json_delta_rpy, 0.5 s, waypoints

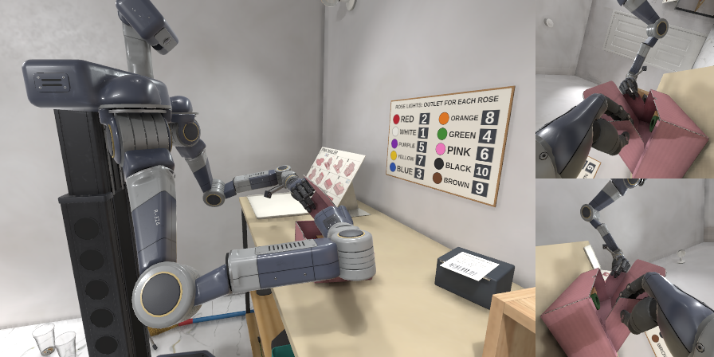R 508 -167 128, 46 64 -61, -28 76 58, 3, tips 8 37 121, 25 56 126, 6 55 125, -11 43 56, -22 42 51. L 508 56 129, 46 -64 -61, 29 76 -58, 3, tips 8 -37 122, 25 -56 126, 7 -54 125, -10 -43 56, -22 -42 51. Base. Camera 275 -779 414, 11 97 -21, 99 -11 -2

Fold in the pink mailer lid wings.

{"right": {"position": {"x": -16.2, "y": -21.0, "z": 27.2}, "rotation": {"roll": 0.7, "pitch": 0.7, "yaw": -0.5}, "grip": 0.34, "thumb": {"thumb_x": 6.3, "thumb_y": -14.5, "thumb_z": 3.0}, "index": {"index_x": -0.8, "index_y": 14.7, "index_z": -1.0}, "middle": {"middle_x": 0.0, "middle_y": 14.9, "middle_z": 0.5}, "ring": {"ring_x": 0.6, "ring_y": -2.5, "ring_z": 5.2}, "little": {"little_x": 0.8, "little_y": -1.9, "little_z": 5.3}}, "left": {"position": {"x": -11.9, "y": 22.3, "z": 27.7}, "rotation": {"roll": 0.9, "pitch": 1.1, "yaw": -0.3}, "grip": 0.35, "thumb": {"thumb_x": 6.6, "thumb_y": 14.8, "thumb_z": 2.2}, "index": {"index_x": -1.1, "index_y": -14.6, "index_z": -0.9}, "middle": {"middle_x": 0.0, "middle_y": -15.2, "middle_z": 0.1}, "ring": {"ring_x": 0.0, "ring_y": 2.0, "ring_z": 6.0}, "little": {"little_x": 0.5, "little_y": 1.6, "little_z": 4.6}}, "base": {"forward": -0.1, "left": 0.2, "turn_left": 0.0}}
